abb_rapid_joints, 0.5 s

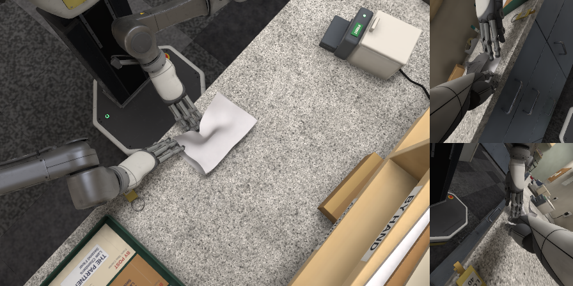R joints 13 69 -52 132 61 -44 -41, 398 -251 15, 19 -5 -98, -5 100 -6, 38, tips 31 105 101, 28 152 109, 5 166 110, -19 157 105. L joints 24 14 -95 120 -13 -110 68, 300 -31 -3, 3 30 -95, -92 39 9, 40, tips 30 -105 101, 29 -155 104, 5 -166 110, -19 -156 105. Torso joints 850. Camera 623 -233 953, -15 17 -97, 75 66 -1
T_ROB_R: MoveAbsJ [13.1,69.2,-52.1,131.8,60.8,-44.2,-40.8], vmax, fine, tool0;
T_ROB_R: g_MoveTo 37.5;
T_ROB_R: Set_thumb [30.5,104.9,100.8];
T_ROB_R: Set_index [28.4,151.7,108.8];
T_ROB_R: Set_middle [4.8,165.6,110.1];
T_ROB_R: Set_ring [-19.3,156.6,105.0];
T_ROB_L: MoveAbsJ [24.1,14.0,-94.6,120.0,-13.5,-109.7,68.0], vmax, fine, tool0;
T_ROB_L: g_MoveTo 39.7;
T_ROB_L: Set_thumb [30.4,-104.5,101.2];
T_ROB_L: Set_index [28.8,-155.2,103.9];
T_ROB_L: Set_middle [4.7,-165.6,110.1];
T_ROB_L: Set_ring [-19.4,-156.4,105.1];
Set_torso [850.1];

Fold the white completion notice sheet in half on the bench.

T_ROB_R: MoveAbsJ [16.9,69.0,-51.1,133.6,62.9,-47.3,-37.9], vmax, fine, tool0;
T_ROB_R: g_MoveTo 37.3;
T_ROB_R: Set_thumb [30.7,104.9,101.0];
T_ROB_R: Set_index [28.7,154.9,104.8];
T_ROB_R: Set_middle [5.1,165.8,109.8];
T_ROB_R: Set_ring [-19.4,156.1,105.3];
T_ROB_L: MoveAbsJ [24.1,14.0,-94.4,120.0,-12.9,-109.7,67.8], vmax, fine, tool0;
T_ROB_L: g_MoveTo 38.6;
T_ROB_L: Set_thumb [30.2,-104.3,101.8];
T_ROB_L: Set_index [28.8,-154.8,104.4];
T_ROB_L: Set_middle [5.7,-163.6,112.6];
T_ROB_L: Set_ring [-19.5,-156.6,105.0];
